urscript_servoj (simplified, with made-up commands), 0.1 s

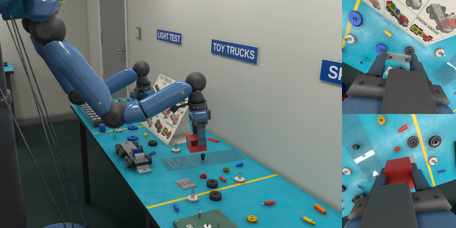R joints 19 28 90 0 -113 -4, 572 -388 168, 9 -4 -100, -26 -97 1, 57. L joints -26 21 99 -13 -113 43, 533 47 158, 18 14 -97, 40 -92 -6, 57. Torso joints 671. Base. Camera -60 -1451 668, 41 86 -31, 90 -43 1
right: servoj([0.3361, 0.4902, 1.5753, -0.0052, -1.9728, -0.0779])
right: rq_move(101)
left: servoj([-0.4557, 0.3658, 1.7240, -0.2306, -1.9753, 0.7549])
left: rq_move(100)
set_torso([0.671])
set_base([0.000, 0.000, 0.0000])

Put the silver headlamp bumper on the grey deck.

right: servoj([0.3356, 0.4923, 1.5702, -0.0055, -1.9707, -0.0776])
right: rq_move(128)
left: servoj([-0.4550, 0.3678, 1.7194, -0.2300, -1.9735, 0.7549])
left: rq_move(127)
set_base([-0.011, -0.042, 0.0608])
